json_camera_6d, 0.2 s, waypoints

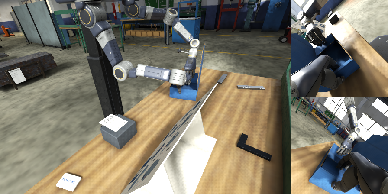R 219 -64 912, 23 58 78, 33 -80 50, 42, tips 15 10 125, 20 66 125, 4 68 125, -12 79 121, -27 66 109. L 307 -143 1095, 10 83 55, 44 -53 72, 4, tips 16 -35 124, 21 -54 125, 4 -54 125, -13 -52 121, -27 -51 109. Base. Camera 521, -8 -85 -53
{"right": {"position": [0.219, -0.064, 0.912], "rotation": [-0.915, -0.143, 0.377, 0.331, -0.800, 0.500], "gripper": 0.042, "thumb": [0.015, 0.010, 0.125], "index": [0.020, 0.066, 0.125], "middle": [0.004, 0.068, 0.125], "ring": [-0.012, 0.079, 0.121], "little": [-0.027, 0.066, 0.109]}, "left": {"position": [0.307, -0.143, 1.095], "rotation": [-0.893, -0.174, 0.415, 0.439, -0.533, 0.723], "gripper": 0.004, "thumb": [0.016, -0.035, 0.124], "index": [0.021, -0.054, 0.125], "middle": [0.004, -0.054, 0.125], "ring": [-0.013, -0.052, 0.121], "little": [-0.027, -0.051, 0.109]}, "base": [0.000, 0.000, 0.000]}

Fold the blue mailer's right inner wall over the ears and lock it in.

{"right": {"position": [0.220, -0.059, 0.918], "rotation": [-0.916, -0.143, 0.376, 0.358, -0.715, 0.600], "gripper": 0.024, "thumb": [0.015, 0.015, 0.124], "index": [0.021, 0.064, 0.124], "middle": [0.004, 0.065, 0.125], "ring": [-0.012, 0.080, 0.121], "little": [-0.027, 0.063, 0.109]}, "left": {"position": [0.307, -0.141, 1.096], "rotation": [-0.894, -0.172, 0.413, 0.437, -0.532, 0.725], "gripper": 0.000, "thumb": [0.016, -0.058, 0.115], "index": [0.021, -0.046, 0.122], "middle": [0.004, -0.049, 0.122], "ring": [-0.012, -0.048, 0.119], "little": [-0.027, -0.051, 0.109]}, "base": [0.000, 0.000, 0.000]}
